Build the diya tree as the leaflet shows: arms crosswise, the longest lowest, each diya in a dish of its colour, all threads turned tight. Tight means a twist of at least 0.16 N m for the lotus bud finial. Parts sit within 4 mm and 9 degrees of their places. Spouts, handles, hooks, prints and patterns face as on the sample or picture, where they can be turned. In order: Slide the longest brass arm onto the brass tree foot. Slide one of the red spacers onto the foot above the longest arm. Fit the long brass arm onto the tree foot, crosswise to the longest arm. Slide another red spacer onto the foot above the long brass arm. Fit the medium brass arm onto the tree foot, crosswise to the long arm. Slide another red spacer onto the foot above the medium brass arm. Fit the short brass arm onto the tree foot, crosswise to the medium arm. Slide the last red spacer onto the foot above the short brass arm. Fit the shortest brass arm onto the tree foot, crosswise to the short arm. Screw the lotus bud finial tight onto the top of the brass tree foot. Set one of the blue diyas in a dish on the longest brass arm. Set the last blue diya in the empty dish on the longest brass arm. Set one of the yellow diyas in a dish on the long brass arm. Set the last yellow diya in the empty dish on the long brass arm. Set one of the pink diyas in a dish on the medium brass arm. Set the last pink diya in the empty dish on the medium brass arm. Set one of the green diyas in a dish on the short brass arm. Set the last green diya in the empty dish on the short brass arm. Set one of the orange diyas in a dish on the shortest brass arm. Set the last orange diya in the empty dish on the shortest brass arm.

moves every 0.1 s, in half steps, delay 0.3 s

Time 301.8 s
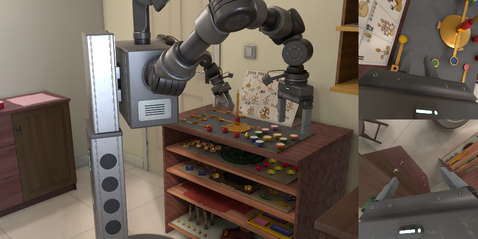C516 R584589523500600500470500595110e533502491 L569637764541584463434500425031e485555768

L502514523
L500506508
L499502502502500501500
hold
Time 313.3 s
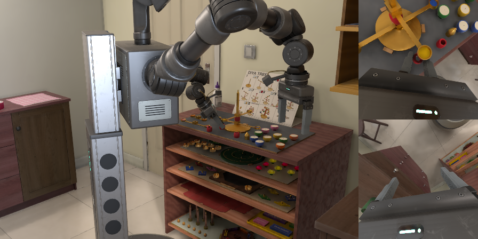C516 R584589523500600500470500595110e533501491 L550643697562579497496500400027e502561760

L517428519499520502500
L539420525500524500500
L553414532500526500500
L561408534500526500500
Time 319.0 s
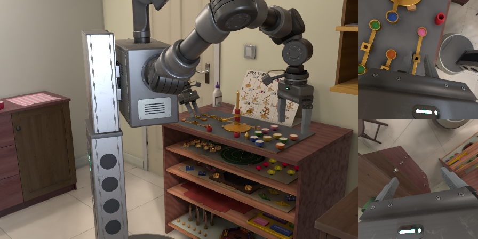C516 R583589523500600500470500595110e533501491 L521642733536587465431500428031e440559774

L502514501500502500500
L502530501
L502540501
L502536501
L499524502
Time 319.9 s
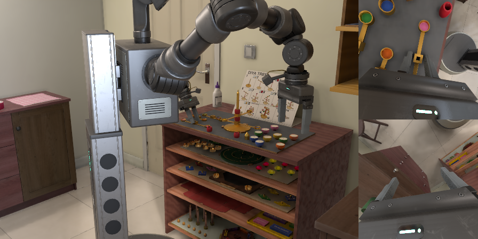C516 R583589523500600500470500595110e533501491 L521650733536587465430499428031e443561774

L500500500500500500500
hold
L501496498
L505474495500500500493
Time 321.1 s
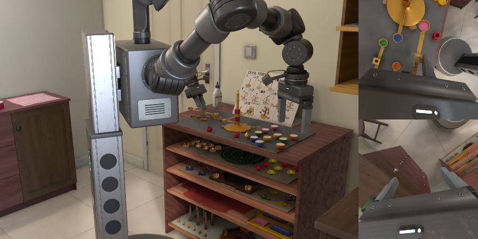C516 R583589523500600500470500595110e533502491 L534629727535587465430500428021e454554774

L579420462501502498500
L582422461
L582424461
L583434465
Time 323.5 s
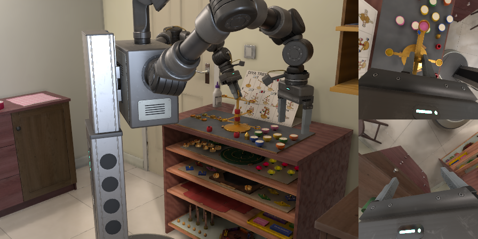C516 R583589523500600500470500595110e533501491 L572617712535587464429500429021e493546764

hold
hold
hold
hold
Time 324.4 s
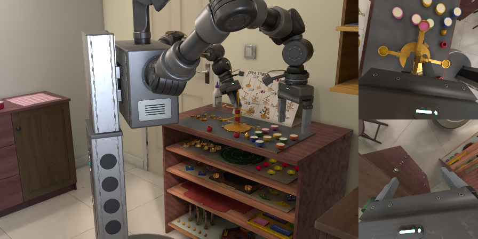C516 R583589523500600500470500595110e533502491 L572625712535587464429500429031e494549764

L487470511
L481458517
L475460516
L464480509501500502500
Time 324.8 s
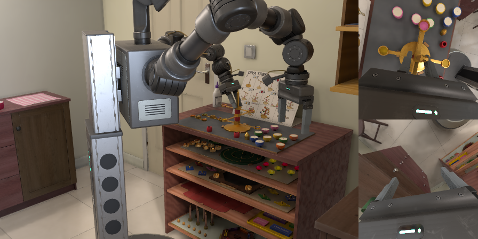C516 R584589523500600500470500595110e533502491 L571623713535587464429500429032e493548765

L447500495505500504500
L430522482507500506506
L419542471506500508500
L417560464506500508500
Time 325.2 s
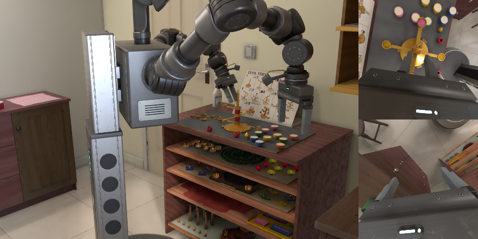C516 R584589523500600500470500595110e533502491 L564618714535587466429500429032e487546767

L421572463506502508500e497522503
L426574467506502508500e504528499
L432572470506500508500e506530500
L444562476507500506500
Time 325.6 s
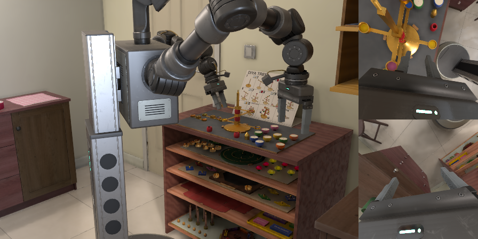C516 R583589523500600500470500595110e533501491 L549628708530590470429500429038e483550769

L461546483
L480530490
hold
hold
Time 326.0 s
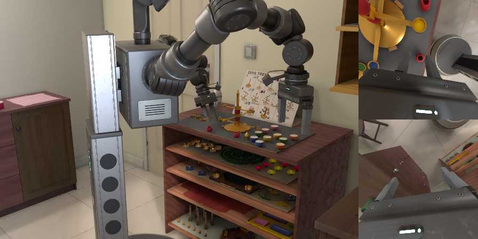C516 R583589523500600500470500595110e533502491 L538641703527593473429500430038e485555769

hold
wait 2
L500516500
L500530500
L500540500
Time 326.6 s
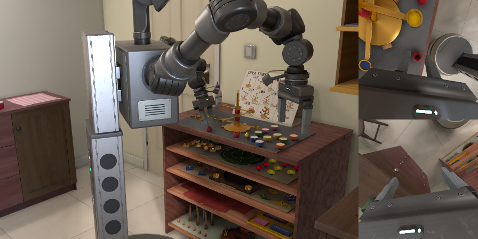C516 R583589523500600500470500595110e533502491 L537642703527593473429500430038e485557769

L500534500
L500522500
hold
hold
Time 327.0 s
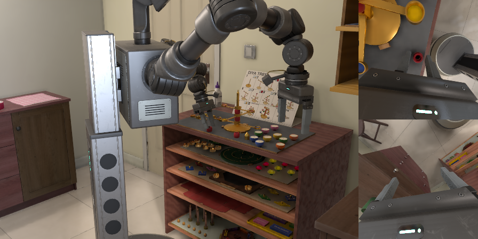C516 R584589523500600500470500595110e533502491 L537649703527593473429500430038e485561768

L500498500502500501484
hold
L500500500
hold
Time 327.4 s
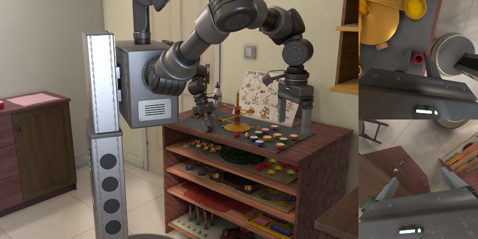C516 R583589523500600500470500595110e533502491 L537650703527593473429500430038e486561768

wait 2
L500496500500500500494
L504474501
L513446506
L528420512e502440499
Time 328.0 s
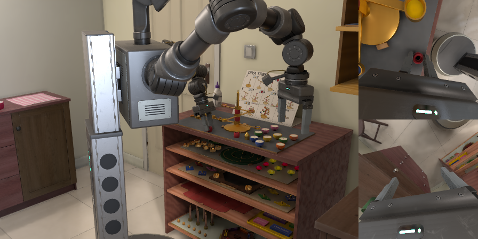C516 R583589523500600500470500595110e533502491 L537650703526593474429501430027e486561768

L545406519
L557402520
L560404523499498502500
L561404526
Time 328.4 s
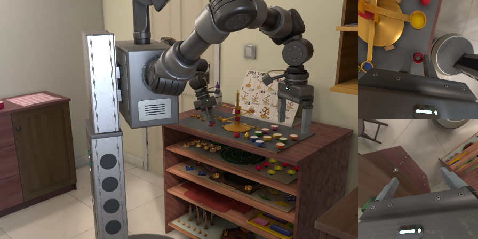C516 R583589523500600500470500595110e533501491 L540639704527593474429501430027e486552768

L561404526
L564406524
L569410522
L568424515e533452472
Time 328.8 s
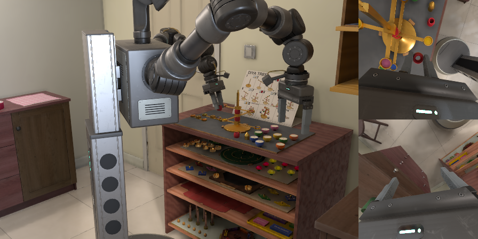C516 R583589523500600500470500595110e533501491 L552620709526593474429500429027e488541766

L567440506e535458471
L554462499
L541480495
L524494496501500498500
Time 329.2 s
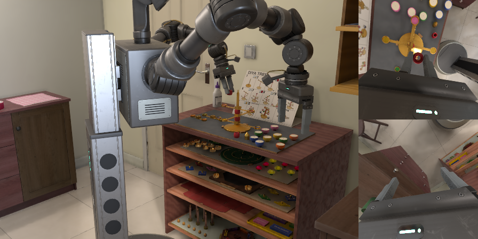C516 R583589523500600500470500595110e533501491 L565604713526593474429499429027e494532761

hold
hold
hold
hold
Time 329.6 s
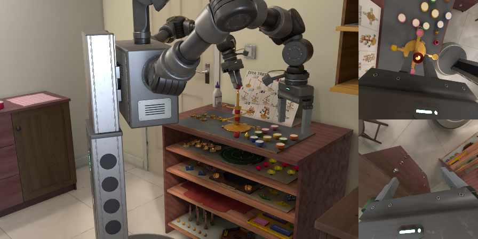C516 R584589523500600500470500595110e533501491 L572600712526593474429500429027e499530758

L500508500
L500518500
L500526500
L498528501
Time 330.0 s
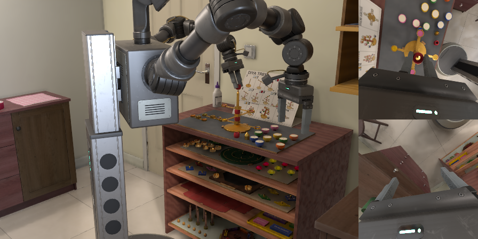C516 R583589523500600500470500595110e533501491 L572600712526593474429500429027e499531758

L498534501
L500540500
L500560500
L500574500
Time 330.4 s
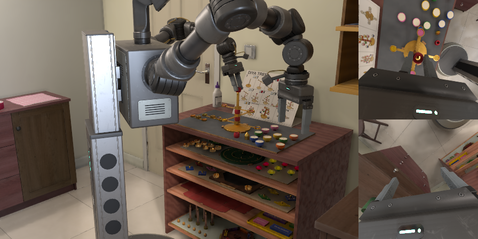C516 R583589523500600500470500595110e533501491 L572605712526593474429500429027e499534759

L500572500
L500552500
L500528500
hold
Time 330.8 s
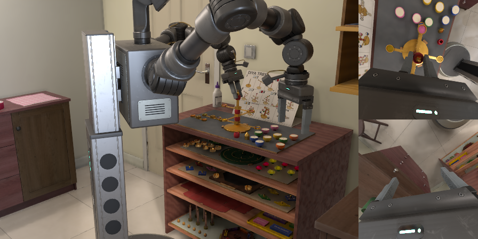C516 R583589523500600500470500595110e533501491 L572617712526593474429500429027e501541759

hold
hold
hold
L500504500500500500511
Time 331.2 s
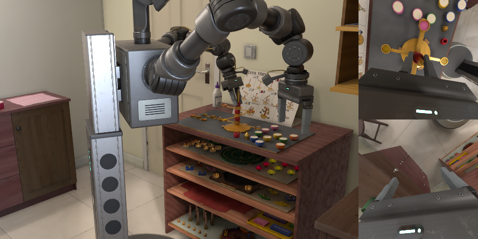C516 R583589523500600500470500595110e533501491 L572621712527593474429500429027e501543760

hold
hold
L500502500
L494486507
L483466516
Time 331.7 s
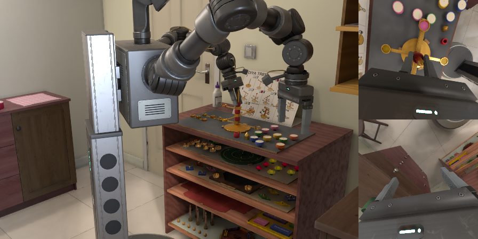C516 R583589523500600500470500595110e533501491 L572622712527593474429500429038e501543760

L472456532499502502500
L461464549501502502500e453474520
L453488570503504505493
L448516589507506506500
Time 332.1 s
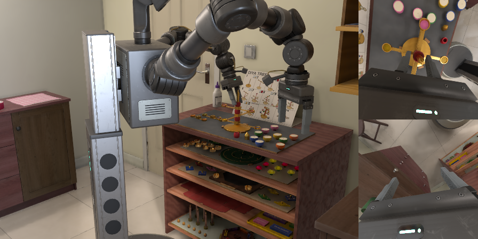C516 R584589523500600500470500595110e533501491 L570618714527593474429500429038e497541761

L447538597508508509500
L446552601508508509500
L450562596509506507500
L451570592509506507500
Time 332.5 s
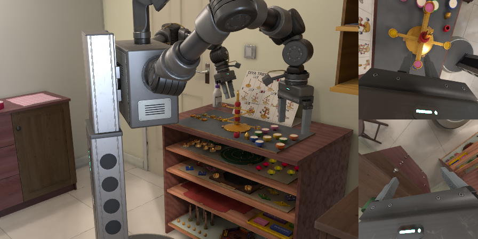C516 R583589523500600500470500595110e533501491 L561617728523594476427500432031e487541766

L455576585510506507500
L461576578509506507500e490524506
L469568564507504506500
L479554546505504504500
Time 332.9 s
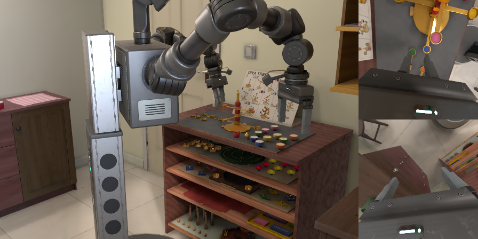C516 R583589523500600500470500595110e533501491 L551629747517596480424500435031e480546769

L487536525
hold
hold
hold
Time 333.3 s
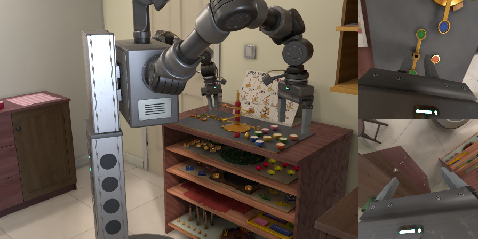C516 R583589523500600500470500595110e533501491 L546642758513598483422500438031e480550770

hold
hold
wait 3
L501514498
L501530498
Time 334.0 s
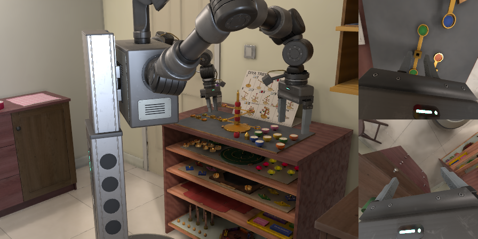C516 R583589523500600500470500595110e533501491 L545643759513598484422500438031e479550770

L500540500
L500534500
L500522500
hold
L500500500502498501500
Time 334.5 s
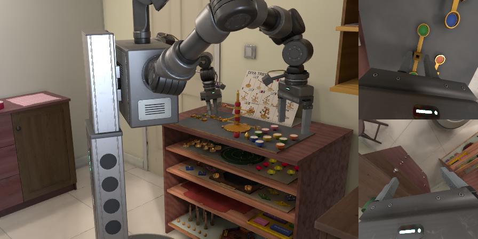C516 R584589523500600500470500595110e533501491 L545648759513598483422500438031e481554770

L500498500502500501485
L500498500500500500500
hold
hold
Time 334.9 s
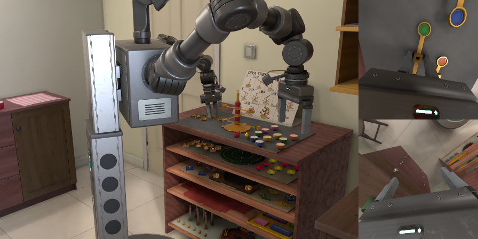C516 R583589523500600500470500595110e533501491 L545650759513598484422500437031e481554770

L500496500
L504474495500494500500
L508446488500486500493
L515430475500474500504
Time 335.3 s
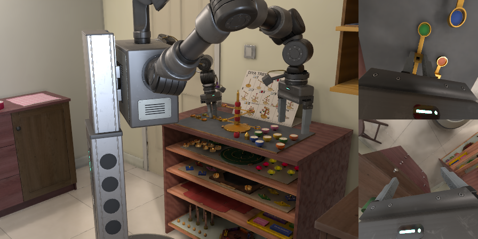C516 R583589523500600500470500595110e533501491 L545650759513598484422500438021e481554770

L518432466500466500500
L522440460500460500500
L522446460500458500500
L522450458500456500500e517472490
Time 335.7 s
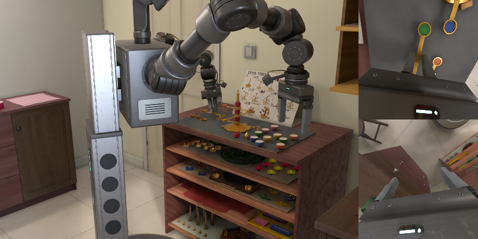C516 R583589523500600500470500595110e533501491 L547641756515598486430500429021e480550770

L522452458500458500500
L522452458500458500500
L522452458500458500500
L522454458500456500500
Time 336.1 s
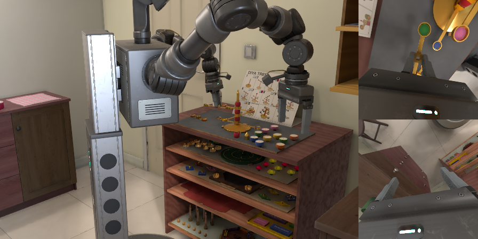C516 R583589523500600500470500595110e533502491 L552630748518598491453500412021e483545768

L522454460500458500500
L522454460500458500500e536462477
L522454460498458499500e537452471
L522454460500456500500e538446467
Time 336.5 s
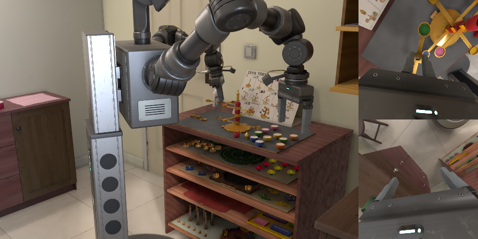C516 R584589523500600500470500595110e533502491 L556621740520598497480501402021e488540765

L522456460500458500500e540442461
L522456460500458500500e541446458
L522458460500458500500e537446457
L522458460500458500500e539448451
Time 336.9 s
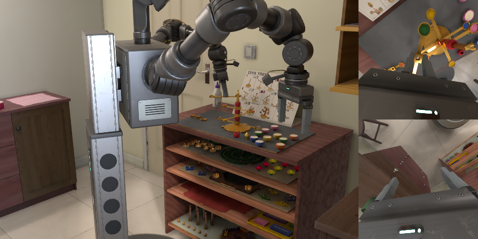C516 R583589523500600500470500595110e533501491 L560613732521598502509500400021e496530759

L522460460500458500500e537450450
L522464458500458500500e539450444
L524470459500458500500e539456444
L526480460500458500500e541470445
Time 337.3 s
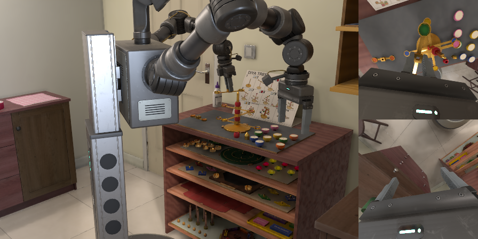C516 R583589523500600500470500595110e533502491 L565605724519598508536500407021e503520750

L525488463500462500500
L521498471500470500500
L514504479500480500500
L507506490
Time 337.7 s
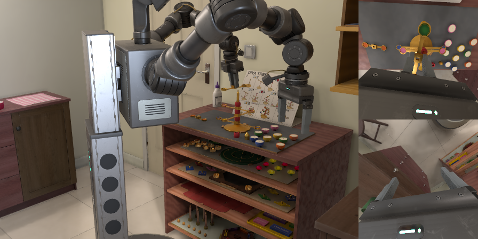C516 R583589523500600500470500595110e533502491 L569600717516598513561501421021e511514739

hold
hold
hold
L498498499500498500500
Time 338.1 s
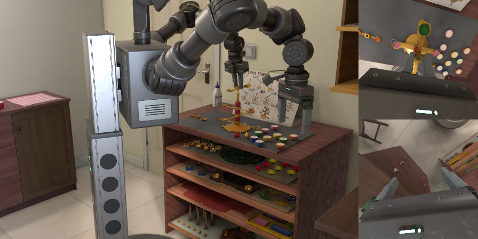C516 R584589523500600500470500595110e533502491 L572600713514598515570501429021e515514736

L498500499
L498506501
L499514502
L499520504498500499500
L499522502
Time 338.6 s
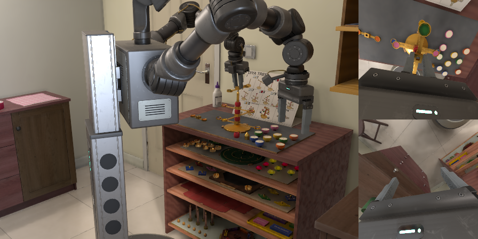C516 R584589523500600500470500595110e533502491 L572600713514598515571501429021e515515736

L498522501
L498524499
L498538499
L498550499
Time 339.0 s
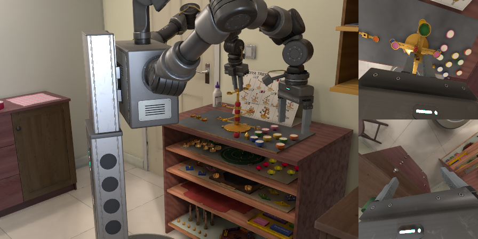C516 R584589523500600500470500595110e533502491 L572604713514598514571500429021e515517738

L498550499
L498540499
L498520499
hold
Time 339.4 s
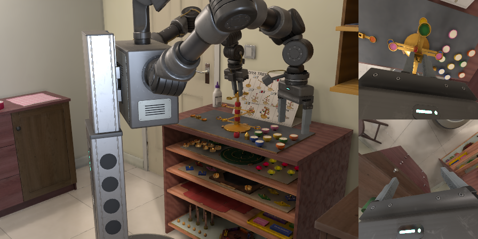C516 R584589523500600500470500595110e533502491 L572612713515598514571500429021e518523739

L499500498
hold
hold
L498502499500500500511
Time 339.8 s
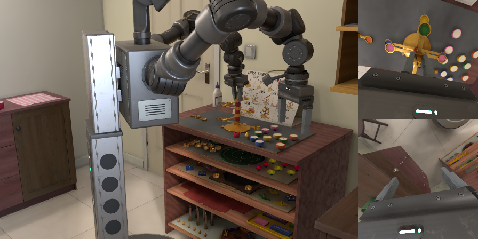C516 R584589523500600500470500595110e533502491 L572616713515598515571500429021e518524739

hold
hold
L500500500
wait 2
L493488494
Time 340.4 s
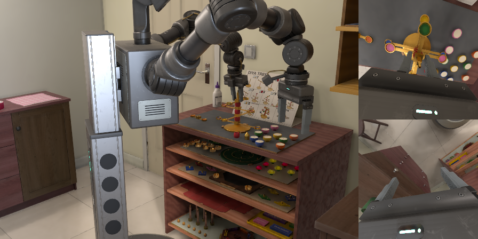C516 R583589523500600500470500595110e533502491 L572616713515598515571500429032e518525739

L485470485e491472493
L480458474
L483462464499498502500
L496478447497494503506
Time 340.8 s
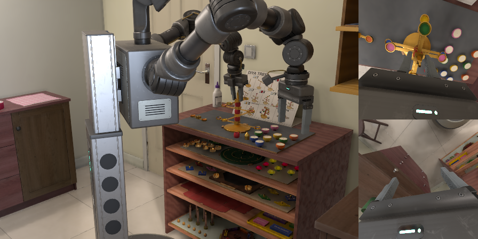C516 R584589523500600500470500595110e533502491 L571614712515598515571500429032e518523738

L513500425494488507500
L517528409489484509500
L511560410488480511500
L497582424487480509500
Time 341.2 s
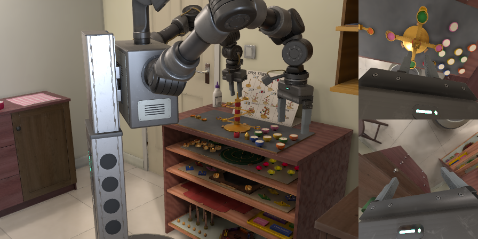C516 R583589523500600500470500595110e533502491 L569609702512598513573500432036e520519733

L484600439487482509500e541572478
L478604454488484507500e532576488
L478604460490486507500e524572494
L483588470491488504500
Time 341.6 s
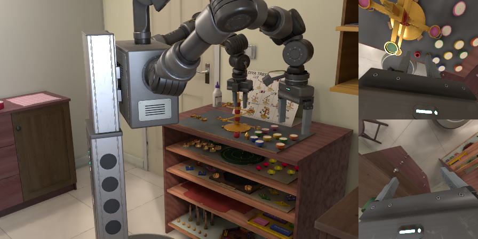C516 R584589523500600500470500595110e533502491 L570623687504600507582500442038e530530725

L489566480493492502500
L493538490496494501500
L497516497
hold
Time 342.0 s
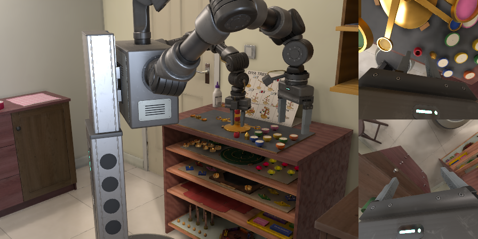C516 R584589523500600500470500595110e533502491 L566641680500600501586500449038e534543724

hold
hold
L500510500
L498522499
L498530499
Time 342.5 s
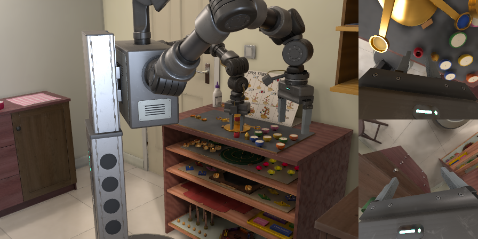C516 R584589523500600500470500595110e533502491 L566643680500600500587500450038e535544724

L500530500500502500500
L499526502
L499522502
L500514500
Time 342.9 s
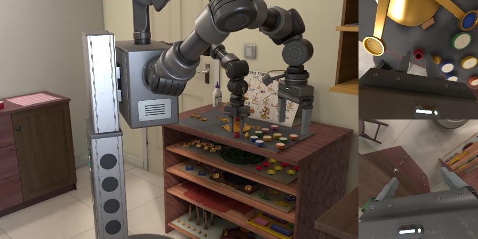C516 R584589523500600500470500595110e533502491 L566648680500600500587500450038e535548724

hold
hold
L500500500500500500484
hold
